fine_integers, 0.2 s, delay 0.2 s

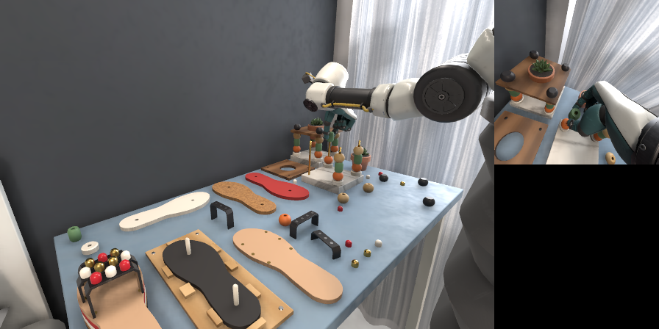R 563 -500 139, 29 -7 -96, -17 -98 2, 11, tips 14 26 125, 15 60 126, 7 44 67, -10 42 60, -21 40 55. Base. Camera 133 293 346, 69 -64 -33, -69 -72 -4
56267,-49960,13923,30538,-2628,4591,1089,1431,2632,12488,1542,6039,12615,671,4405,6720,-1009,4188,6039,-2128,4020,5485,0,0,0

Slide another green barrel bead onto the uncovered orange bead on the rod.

56300,-49909,9094,30539,-2633,4590,0,1634,3342,12287,1696,5458,12402,667,4408,6736,-1017,4188,6036,-2086,4022,5496,1,1,1
